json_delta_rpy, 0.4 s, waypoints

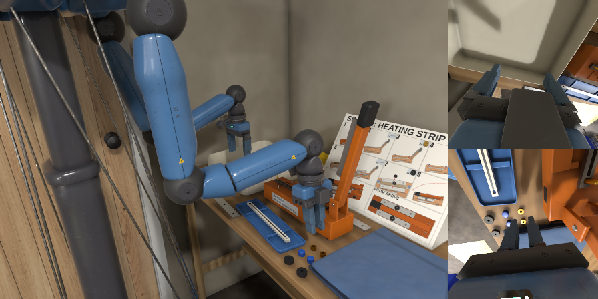R 390 -339 853, -1 -13 -99, 100 -6 0, 22. L 478 134 913, 0 0 -100, 0 -100 0, 94. Base. Camera -167 -843 1347, 48 81 -34, 84 -53 -8

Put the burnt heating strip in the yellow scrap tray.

{"right": {"position": {"x": 44.5, "y": 94.4, "z": 44.9}, "rotation": {"roll": 4.2, "pitch": -0.2, "yaw": -0.4}}, "left": {"position": {"x": 0.0, "y": 0.2, "z": 0.0}}, "base": {"forward": 0.1, "left": 0.0, "turn_left": 0.0}}
